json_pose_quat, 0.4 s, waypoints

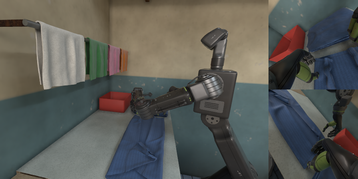R 368 -117 63, 0 -1 -100, 73 69 0, 36, tips 15 21 125, 21 72 126, 4 73 126, -13 72 122, -27 75 109. L 546 -15 70, -2 0 -100, -63 77 2, 36, tips 15 -21 124, 21 -73 125, 4 -72 125, -12 -73 122, -27 -75 109. Base. Camera 20 913 487, 51 -84 -21, -85 -52 4
{"right": {"position": [0.368, -0.117, 0.063], "rotation": [0.001, 0.395, 0.919, -0.002], "gripper": 0.036, "thumb": [0.015, 0.021, 0.125], "index": [0.021, 0.072, 0.126], "middle": [0.004, 0.073, 0.126], "ring": [-0.013, 0.072, 0.122], "little": [-0.027, 0.075, 0.109]}, "left": {"position": [0.546, -0.015, 0.070], "rotation": [0.008, 0.337, -0.942, -0.005], "gripper": 0.036, "thumb": [0.015, -0.021, 0.124], "index": [0.021, -0.073, 0.125], "middle": [0.004, -0.072, 0.125], "ring": [-0.012, -0.073, 0.122], "little": [-0.027, -0.075, 0.109]}, "base": [0.000, 0.000, 0.000]}

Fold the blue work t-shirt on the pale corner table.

{"right": {"position": [0.364, -0.119, 0.061], "rotation": [0.000, 0.383, 0.924, -0.002], "index": [0.021, 0.073, 0.126], "ring": [-0.013, 0.073, 0.122]}, "left": {"position": [0.556, -0.047, 0.061], "rotation": [0.003, 0.303, -0.953, -0.001], "index": [0.021, -0.073, 0.126], "middle": [0.004, -0.073, 0.125], "ring": [-0.013, -0.073, 0.122]}, "base": [0.000, 0.000, -0.001]}
